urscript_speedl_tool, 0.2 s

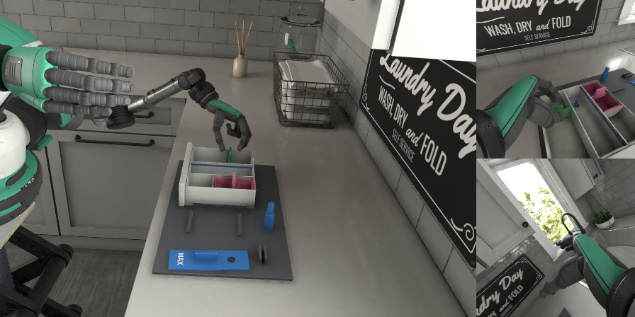R -149 176 543, 91 17 37, 40 -21 -89, 96, tips 15 -12 123, 21 106 124, 4 106 125, -13 107 122, -28 104 102. L 18 514 1019, 9 83 -54, -99 11 0, 30, tips 15 -24 125, 23 -69 125, 7 -69 125, -10 -42 61, -22 -40 55. Base. Camera 1521, 3 47 88, 100 -7 0

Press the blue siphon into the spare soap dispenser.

speedl(in_tool([0.000, 0.000, 0.000, 0.00, 0.00, 0.00]), a=5) # right
rq_move(0) # right
set_thumb([0.000, 0.000, 0.000]) # right
set_index([0.000, 0.000, 0.000]) # right
set_middle([0.000, 0.000, 0.000]) # right
set_ring([0.000, 0.000, 0.000]) # right
set_little([0.000, 0.000, 0.000]) # right
speedl(in_tool([0.122, -0.046, 0.002, -0.12, -0.24, 0.19]), a=5) # left
rq_move(168) # left
set_thumb([0.000, 0.000, 0.000]) # left
set_index([0.000, 0.000, 0.000]) # left
set_middle([0.000, 0.000, 0.000]) # left
set_ring([0.000, 0.008, 0.017]) # left
set_little([0.000, 0.001, 0.005]) # left
set_base([0.000, 0.000, 0.00])
